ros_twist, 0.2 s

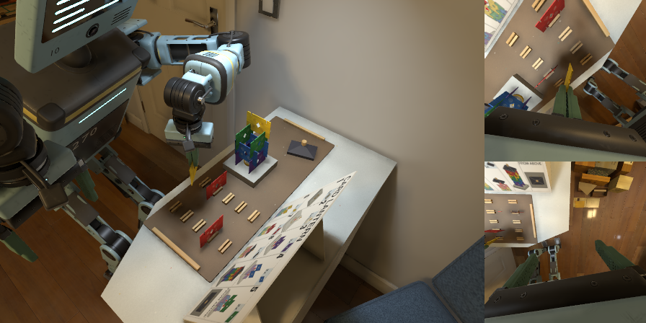R 422 -329 342, 0 0 -100, 0 -100 0, 110. L 430 18 162, 0 0 -100, -94 -33 0, 1. Base. Camera 782 -451 757, -28 64 -72, 90 43 3

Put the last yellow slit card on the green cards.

right_twist: {linear: {x: 0.000, y: 0.000, z: 0.000}, angular: {x: 0.00, y: 0.00, z: 0.00}}
right_gripper: {position: 0.110}
left_twist: {linear: {x: 0.055, y: 0.103, z: 0.081}, angular: {x: -0.01, y: 0.00, z: 0.70}}
left_gripper: {position: 0.000}
cmd_vel: {linear: {x: 0.000, y: 0.000}, angular: {z: 0.00}}
